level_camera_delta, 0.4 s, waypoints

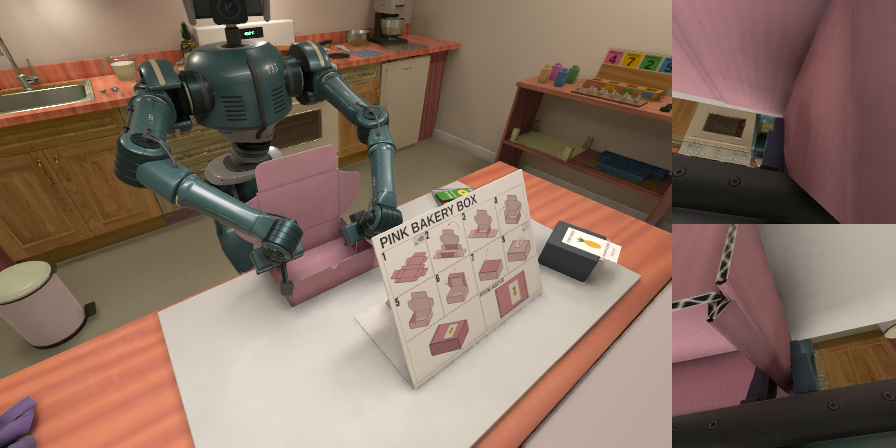R -164 569 572, -28 82 50, -86 2 -51, 15. L 27 579 694, -37 70 61, -86 0 -51, 2. Base. Camera 1426, -1 61 79, 100 1 0

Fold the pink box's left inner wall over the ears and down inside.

R498524498499500501494 L499509503502500501501 B500500500
